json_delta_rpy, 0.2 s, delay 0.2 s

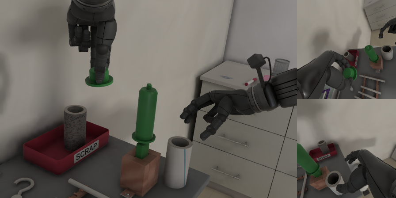R 453 -25 840, 40 58 -71, 83 -56 0, 73, tips 15 2 125, 24 91 126, 6 91 125, -10 40 66, -22 39 60. L 543 213 998, 0 0 -100, -68 73 0, 27, tips 15 -25 124, 24 -67 125, 6 -68 125, -10 -43 56, -22 -42 50. Base. Camera 163 641 1188, 50 -78 -38, -82 -57 10

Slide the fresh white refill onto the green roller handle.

{"right": {"position": {"x": -2.0, "y": 0.1, "z": -1.0}}, "left": {"grip": 0.13, "thumb": {"thumb_x": -1.0, "thumb_y": 0.1, "thumb_z": -0.1}}}
